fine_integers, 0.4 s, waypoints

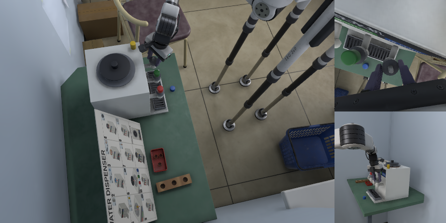R 698 -10 173, 21 -3 -98, 48 -87 13, 37. Base. Camera 861 561 1121, -15 -32 -94, -95 30 5
69775,-1047,17254,29466,7735,2971,3722,0,0,0

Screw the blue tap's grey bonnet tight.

69697,-997,17197,30831,-5530,3229,2685,3,2,0
